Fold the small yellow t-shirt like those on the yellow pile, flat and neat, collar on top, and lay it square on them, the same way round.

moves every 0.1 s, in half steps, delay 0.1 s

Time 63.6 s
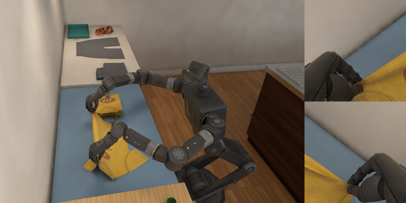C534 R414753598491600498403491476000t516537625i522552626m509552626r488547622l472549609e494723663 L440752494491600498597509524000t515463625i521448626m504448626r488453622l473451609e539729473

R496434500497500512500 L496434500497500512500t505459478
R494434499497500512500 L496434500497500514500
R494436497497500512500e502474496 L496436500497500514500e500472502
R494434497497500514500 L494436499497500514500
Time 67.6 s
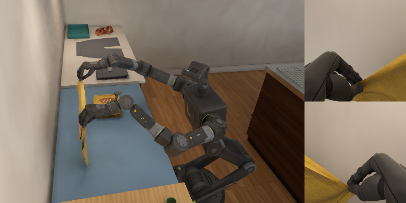C534 R405698596444582486421443480000t514541625i522549625m508554628r488547622l472549609e497708664 L431697492444582487579558519000t515463625i521448626m504447627r488453622l473451609e540713474

R547534511500500500500 L547534511
R547534511e512516539 L547534511
R545534511e514516540 L545534511
R545536513e514516536 L545536511500500498500e527516475
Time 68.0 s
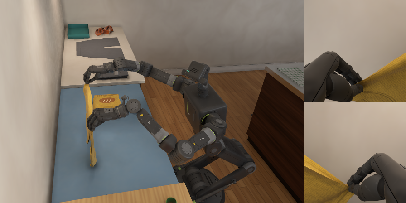C534 R414705598444582486421442480000t514541625i522549625m508554628r488547622l472549609e500711672 L440704494444581486579558519000t515463625i521448626m504447627r488453622l473451609e546718467

R545536513500500498500 L545536511
R545534513 L545534511500500498500
R545536511500500496500 L545536511
R543536510 L543538510500500496500
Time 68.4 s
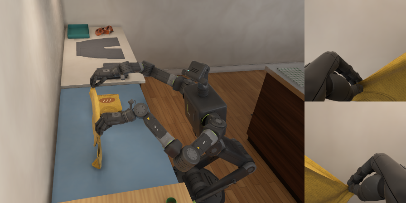C534 R422712600444582486420443480000t514541625i522549625m508554628r488547622l472549609e502715679 L448712496444582486580557520000t515463625i521448626m504447627r488453622l473451609e552722462

R543536510500500496500 L543536510500500496500
R543536512502500496500 L543536510500500496500
R543536512502500496500 L543536510502500496500
R543536510502500496500 L543538510503500494500
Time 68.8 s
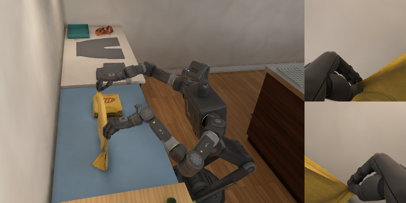C534 R431720602446583487419445480000t514541625i522549625m508554628r488547622l472549609e505719684 L457720498446583487581555520000t515463625i521448626m504447627r488453622l473451609e557726459

R543538510501500494500e516508524 L543538510503500494500e526508487
R543538510501500494500 L543538510501500494500
R541536510501500494500 L541536510501500494500
R541540510503500494500 L541538510501500494500
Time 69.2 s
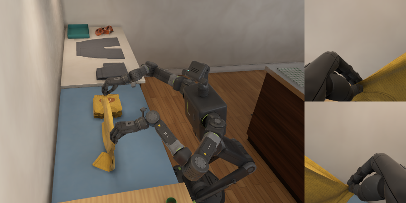C534 R439728604449585487417448480000t514542625i522549625m508554628r488547622l472549609e509721689 L465728500449585488583552521000t515463625i521448626m504447627r488453622l473451609e562728456

R537536510503498494500 L537536510501500494500
R535534510503500494500 L535534508501500494500
R529526507501500494500 L529528507
R525524507 L525524507502500496500
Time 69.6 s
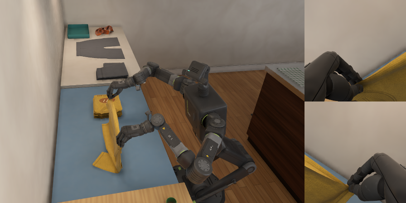C534 R446736606452587488415451479000t514542625i522549625m508554628r488547622l472549609e511723692 L472735502452587488585549521000t515463625i521448626m504447627r488453622l473451609e565730455

R518516506500500496500 L520516504502500496500
R514512503 L514510503
L508504501
R506502501
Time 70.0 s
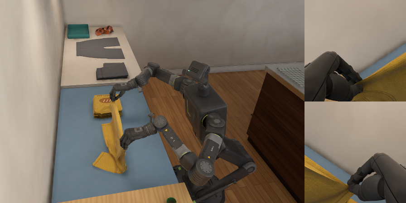C534 R449739607454588488414453479000t514542625i522549625m508554628r488547622l472549609e512724693 L475739502454588489585547522000t515463625i521448626m504447627r488453622l473451609e567731454

hold
hold
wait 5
L502500500
R500500502e502492500 Le502492500
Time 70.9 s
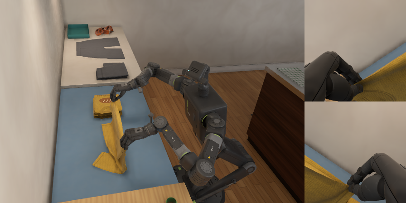C534 R449739607454588489414453479000t514542625i522549625m508554628r488547622l472549609e512724693 L475739502454588489585547521000t515463625i521448626m504447627r488453622l473451609e567731454

Re504486500 Le506488501
Re506482501 L502498500e508484503
R504498500e508480501 Le512482503
Re510478499 Le514478505
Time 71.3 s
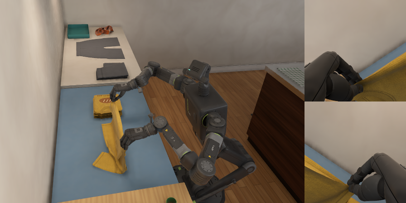C534 R449739607454588489414453479000t514542625i522549625m508554628r488547622l472549609e513721694 L475739502454588489585547521000t515463625i521448626m504447627r488453622l473451609e569728454

Re510474499 Le516474506
Re512470499 Le516472506
Re510470499 Le516472506
Re510470497 Le513470507
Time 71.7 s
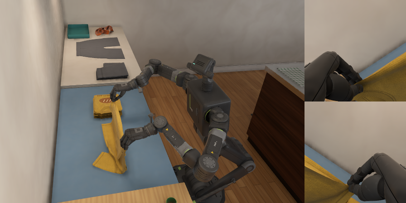C534 R449740607454588489414453479000t514542625i522549625m508554628r488547622l472549609e516715694 L475739502454588489585547521000t515463625i521448626m504447627r488453622l473451609e572723455

Re510470497 Le513470507
Re510468497 Le513468507
Re508468497 L504498500e511470507
R502498500e508472497 L504498500e509472507
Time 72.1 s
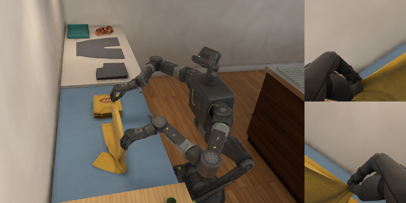C534 R449740607454588489414453479000t514542625i522549625m508554628r488547622l472549609e518709693 L475739502454588489585547521000t515463625i521448626m504447627r488453622l473451609e575716456

Re506476497 Le508478505
Re506480499 Le506480505
R502496502e504484498 L502498500e504486504
Re502488498 Le504488502
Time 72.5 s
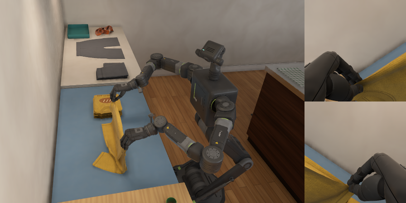C534 R449740607454588488414453479000t514542625i522549625m508554628r488547622l472549609e519705693 L475739502454588489586547521000t515463625i521448626m504447627r488453622l473451609e576712457

hold
hold
hold
hold
